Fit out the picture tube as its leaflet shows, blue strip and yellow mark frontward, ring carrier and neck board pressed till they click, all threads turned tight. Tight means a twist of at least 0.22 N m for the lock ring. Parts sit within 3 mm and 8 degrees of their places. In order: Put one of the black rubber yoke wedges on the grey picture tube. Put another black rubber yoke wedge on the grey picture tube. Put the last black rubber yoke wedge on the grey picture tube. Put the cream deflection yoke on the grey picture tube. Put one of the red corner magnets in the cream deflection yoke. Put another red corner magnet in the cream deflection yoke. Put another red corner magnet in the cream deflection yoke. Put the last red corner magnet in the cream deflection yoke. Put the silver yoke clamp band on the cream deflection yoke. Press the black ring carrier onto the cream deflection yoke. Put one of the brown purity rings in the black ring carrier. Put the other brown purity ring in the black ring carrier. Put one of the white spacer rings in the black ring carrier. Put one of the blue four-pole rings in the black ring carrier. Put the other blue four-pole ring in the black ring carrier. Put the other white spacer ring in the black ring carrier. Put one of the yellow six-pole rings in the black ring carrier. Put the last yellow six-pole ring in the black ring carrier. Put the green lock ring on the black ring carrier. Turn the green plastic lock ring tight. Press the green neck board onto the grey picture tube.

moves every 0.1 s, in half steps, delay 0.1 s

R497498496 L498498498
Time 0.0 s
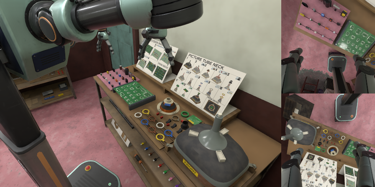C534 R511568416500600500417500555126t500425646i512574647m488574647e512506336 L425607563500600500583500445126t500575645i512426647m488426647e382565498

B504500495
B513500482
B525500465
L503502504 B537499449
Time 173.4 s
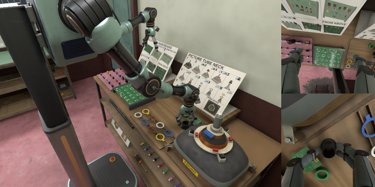C534 R559682434500600500400500496038t500472646i512527646m488528646e500586396 L513602557500600500558500419126t500575645i512426647m488426647e449560512

Rt500505500i500495500m500496500
Rt500505500i500495500m500496500
Rt500501500i500501500m500496501
Ri500501500m500496501
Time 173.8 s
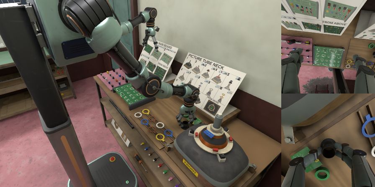C534 R559682434500600500400500496029t500477646i512523647m488523647e500586396 L513602557500600500558500419126t500575645i512426647m488426647e449560512

Rt500511496i500492497m500494498
Rt500521492i500484495m500487495
Rt500518493i500486496m500489496
Rt500518493i500486496m500488496
Rt500518493i500485496m500487496
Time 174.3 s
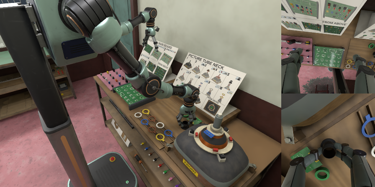C534 R559682434500600500400500496026t500479645i512522646m488522646e500586396 L513602557500600500558500419126t500575645i512426647m488426647e449560512

Rm500486495
hold
R498494498i500485495
R498480498
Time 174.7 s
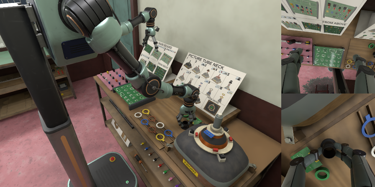C534 R559682434500600500400500496026t500479645i512522647m488522646e500586396 L513602557500600500558500419126t500575645i512426647m488426647e449560512

R498462498
R499436492
R501414484
R505402467t500520492i500484495m500486495
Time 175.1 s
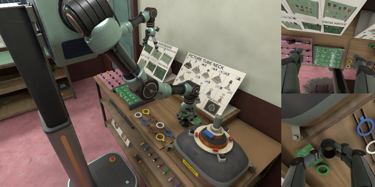C534 R559675434500600500400500496026t500479645i512522646m488522646e496588393 L513602557500600500558500419126t500575645i512426647m488426647e449560512

R510400450t500522491i500482494m500484494
R513402439t500524489i500480493m500482493
R514402437t500526488i500479492m500481492
R512402437
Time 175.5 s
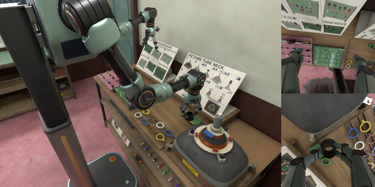C534 R562652423501600500400501496026t500479645i512522646m488522646e494591378 L513602557500600500558500419126t500575645i512426647m488426647e449560512

R513402439t500525489m500481493
R514400437
R514404437
R514404435
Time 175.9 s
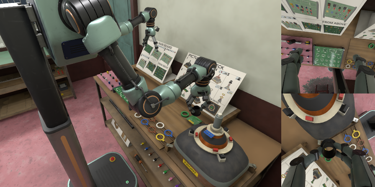C534 R564634412501600500400501496025t500479645i512522646m488522646e499589368 L513602557500600500558500419126t500575645i512426647m488426647e449560512

R514406435
R515408431
R515412427
R517420418
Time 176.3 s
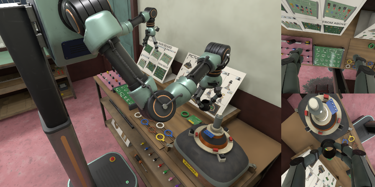C534 R568615398501600500400501496025t500479645i512522646m488522646e507579351 L513602557500600500558500419126t500575645i512426647m488426647e449560512

R517438416
R515466419
R512496435
R506518461
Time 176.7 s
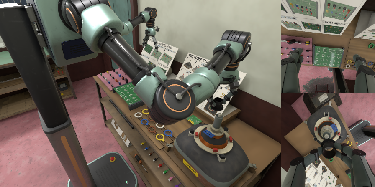C534 R572602381500600500400500497025t500479645i512522646m488522646e513561330 L513602557500600500558500419126t500575645i512426647m488426647e449560512

R502526486
R498520498
hold
hold
